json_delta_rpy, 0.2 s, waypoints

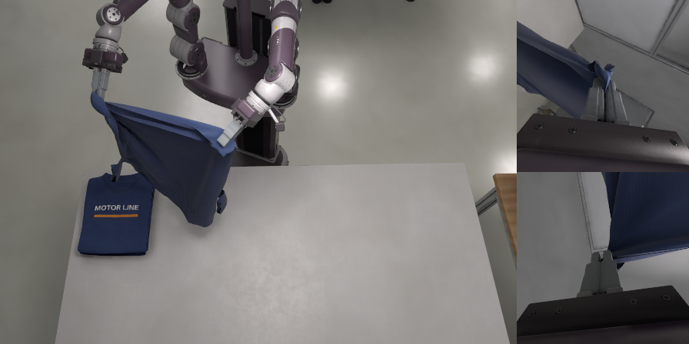R 500 -213 727, 89 19 -41, -20 98 0, 4. L 497 171 705, 77 -41 -48, 50 -6 86, 7. Base. Camera 1005 477 1732, -40 -16 -90, -36 93 -1

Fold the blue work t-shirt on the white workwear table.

{"right": {"position": {"x": -0.5, "y": 0.4, "z": 0.4}, "rotation": {"roll": 0.0, "pitch": -0.1, "yaw": -0.3}, "grip": 0.03}, "left": {"position": {"x": -0.6, "y": 2.1, "z": 0.0}, "rotation": {"roll": 0.1, "pitch": 0.0, "yaw": -0.1}, "grip": 0.03}, "base": {"forward": 0.0, "left": 0.5, "turn_left": 0.0}}
